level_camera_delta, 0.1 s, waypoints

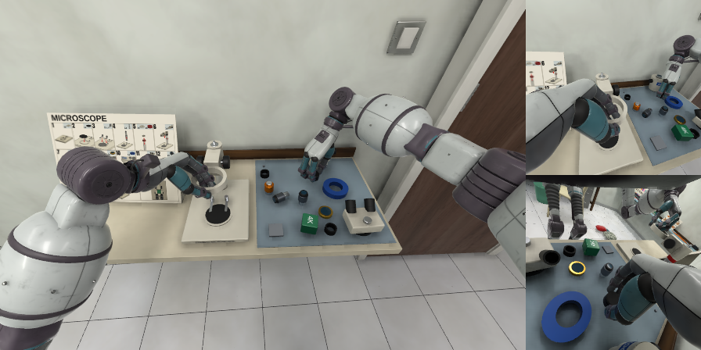R 186 543 596, 0 100 0, -80 0 -60, 27, tips 21 32 153, 34 79 155, 9 81 154. L -149 431 406, 57 82 3, 5 0 -100, 5, tips 22 -47 153, 34 -73 154, 9 -73 154. Base. Head -3 43. Camera 1352, 0 68 73, 100 0 0

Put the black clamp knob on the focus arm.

R500499501500500500486t502514497i499492498m500495498 L500500500499500500495t500485495i499507498m499507497 B500500500 E501500
